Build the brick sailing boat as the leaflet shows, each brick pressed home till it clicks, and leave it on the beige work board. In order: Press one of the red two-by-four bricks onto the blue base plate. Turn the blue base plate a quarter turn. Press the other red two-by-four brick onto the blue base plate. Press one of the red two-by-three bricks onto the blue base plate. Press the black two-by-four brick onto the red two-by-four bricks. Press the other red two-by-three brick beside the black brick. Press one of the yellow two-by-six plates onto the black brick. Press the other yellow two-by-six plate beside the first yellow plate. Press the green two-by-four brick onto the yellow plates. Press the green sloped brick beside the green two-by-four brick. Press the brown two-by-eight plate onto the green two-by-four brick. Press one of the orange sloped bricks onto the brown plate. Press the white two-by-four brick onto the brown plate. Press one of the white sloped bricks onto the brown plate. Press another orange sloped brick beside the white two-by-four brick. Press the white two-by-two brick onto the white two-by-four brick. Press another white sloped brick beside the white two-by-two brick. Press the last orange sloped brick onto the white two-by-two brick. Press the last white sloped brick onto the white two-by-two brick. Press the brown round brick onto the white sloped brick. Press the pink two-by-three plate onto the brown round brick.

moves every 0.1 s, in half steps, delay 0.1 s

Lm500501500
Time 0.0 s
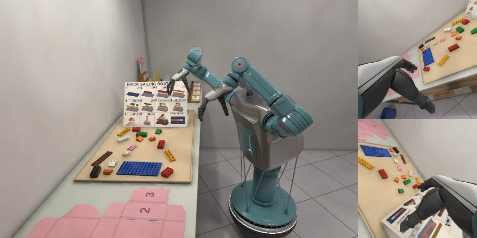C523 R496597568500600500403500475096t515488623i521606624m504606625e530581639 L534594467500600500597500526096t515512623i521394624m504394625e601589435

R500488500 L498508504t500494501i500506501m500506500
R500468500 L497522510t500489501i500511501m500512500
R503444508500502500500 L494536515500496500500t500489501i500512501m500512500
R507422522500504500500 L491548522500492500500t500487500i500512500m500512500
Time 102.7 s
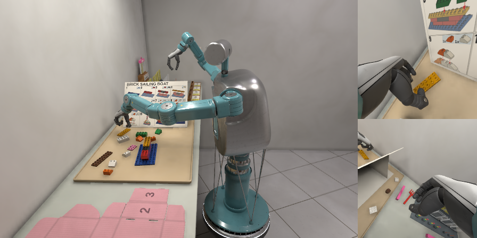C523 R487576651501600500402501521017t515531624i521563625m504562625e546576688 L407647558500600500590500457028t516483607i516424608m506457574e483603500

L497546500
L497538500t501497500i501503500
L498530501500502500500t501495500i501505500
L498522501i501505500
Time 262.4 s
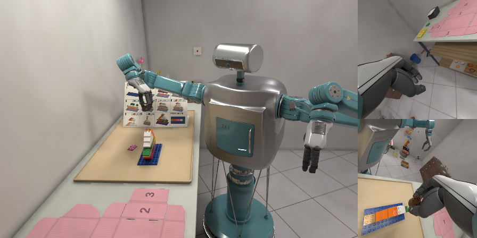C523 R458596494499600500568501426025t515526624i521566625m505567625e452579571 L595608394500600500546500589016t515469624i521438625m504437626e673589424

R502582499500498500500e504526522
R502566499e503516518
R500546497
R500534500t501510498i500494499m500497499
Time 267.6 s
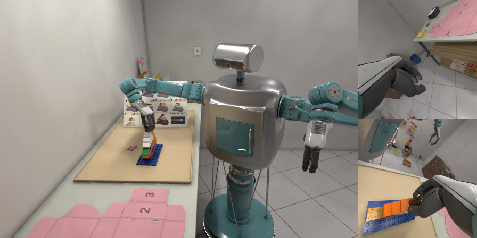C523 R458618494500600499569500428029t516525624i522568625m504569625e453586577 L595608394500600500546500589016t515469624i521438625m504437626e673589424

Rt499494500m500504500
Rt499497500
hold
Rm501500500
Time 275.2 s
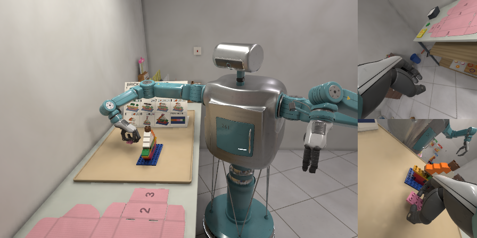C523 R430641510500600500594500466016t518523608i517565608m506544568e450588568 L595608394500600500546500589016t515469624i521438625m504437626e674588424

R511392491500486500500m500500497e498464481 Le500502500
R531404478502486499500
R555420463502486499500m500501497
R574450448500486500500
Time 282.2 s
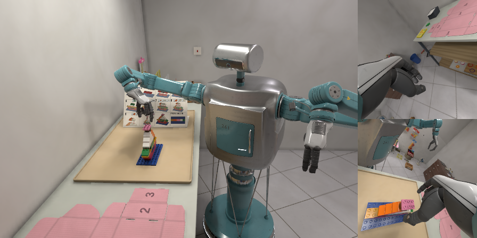C523 R456603493500600501568500427049t516503625i515590625m506543574e453580573 L595608394500600500546500589016t515469624i521438625m504437626e673589423

R497490502500538500500
R498490501499538498500
R498488501499538498500
R498488501500540500500
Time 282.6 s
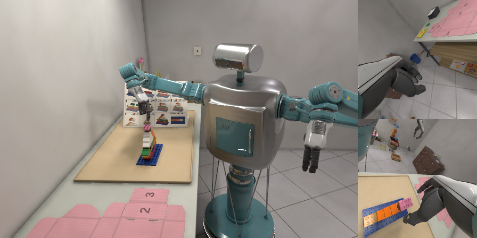C523 R455601493500600500545500411049t515503625i515590625m506543574e454583577 L595608394500600500546500589016t515469624i521438625m504437626e673589423

R498490501500540500500
R498490501500538500500
R497490502500538500500
R497490502500538500500
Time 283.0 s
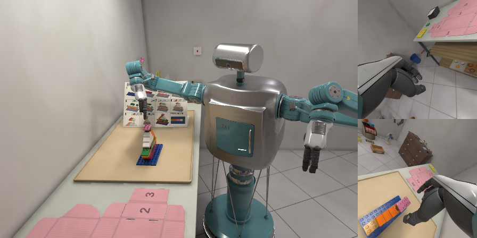C523 R455598494500600500517500401049t515503625i515590625m506543574e455584580 L595608394500600500546500589016t515469624i521438625m504437626e673589423

R498490501500538500500
R498490501500540500500
R498490501500540500500
R498488501500538500500
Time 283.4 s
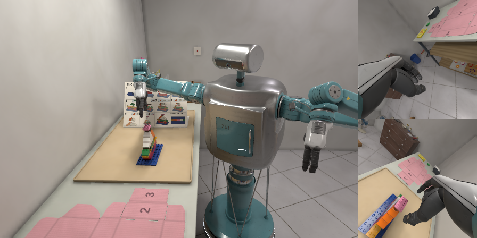C523 R454596494500600500487500401049t515503625i515590625m506543574e455584580 L595608394500600500546500589016t515469624i521438625m504437626e673589423

R497488500500538500500
R497490500500538500500
R498490501500538500500
R498490501500538500500
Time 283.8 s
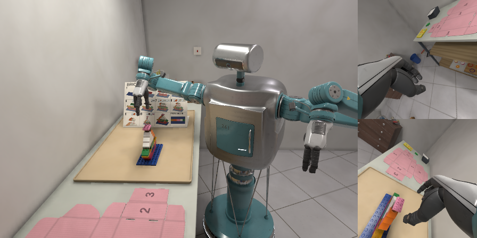C523 R454594494500600500460500409049t515503625i515590625m506543574e455581579 L595608394500600500546500589016t515469624i521438625m504437626e673589423

R497488502500538500500
R497486502500536500500
R497486502500532500500
R498490501500520500500
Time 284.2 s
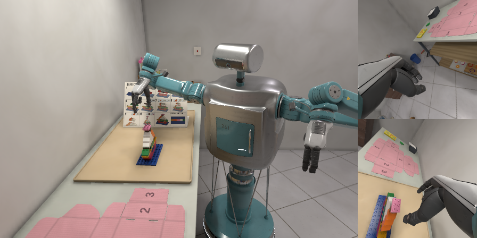C523 R453591495500600500436500423049t515503625i515590625m506543574e455578576 L595608394500600500546500589016t515469624i521438625m504437626e673589423

hold
hold
hold
Lt500505500i500495500m500495500
Lt500511500i500489500m500490500
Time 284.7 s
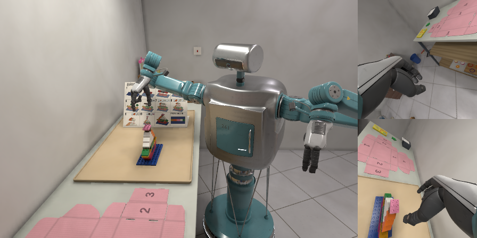C523 R453590495500600499432500427049t515503625i515590625m506543574e455577576 L595608394500600500546500589017t515469624i521438625m504437626e673589423

Lt500516500i500484500m500485500
Lt500514500i500486500m500487500
Li500492500
hold
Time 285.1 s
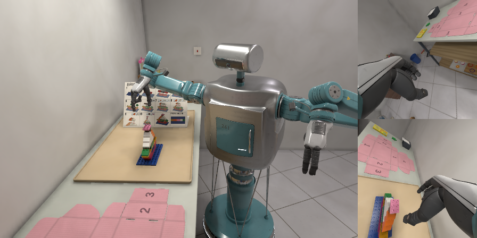C523 R453590495500600500432500427049t515503625i515590625m506543574e455577576 L595608394500600500546500589048t515484625i521421625m504422626e673589423

hold
hold
hold
hold
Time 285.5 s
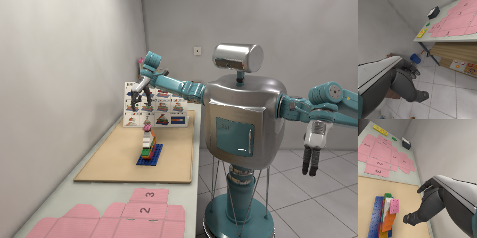C523 R453590495500600500432500427049t515503625i515590625m506543574e455577576 L595608394500600500546500589052t515487625i521420625m504420626e673589423

hold
hold
hold
hold
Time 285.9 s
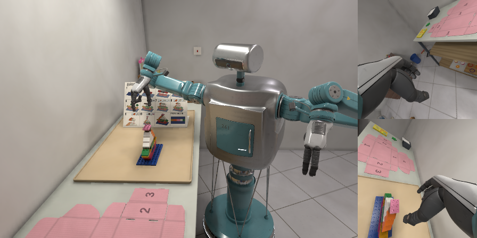C523 R453590495500600500432500427049t515503625i515590625m506543574e455577576 L595608394500600500546500589052t515487625i521420625m504420626e673589423

done
